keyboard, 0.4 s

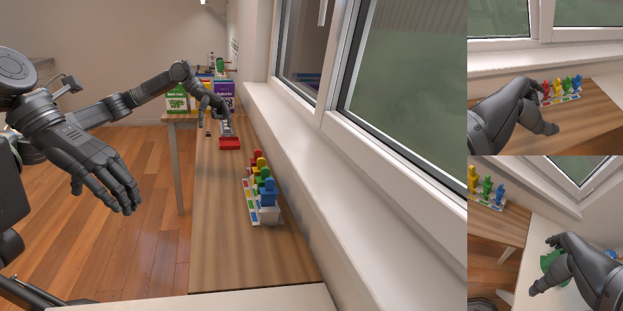R -221 277 344, 0 100 0, 98 0 -21, 96, tips 15 -12 123, 21 106 124, 4 106 125, -13 107 122, -28 104 102. L -55 313 776, 8 78 -63, -99 0 -13, 55, tips 15 1 124, 15 -94 125, 6 -44 75, -10 -40 66, -21 -39 60. Camera 539, 1 49 87, 100 -2 0

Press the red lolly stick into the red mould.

R> d1 L> a4 r1 w1 i1 x1
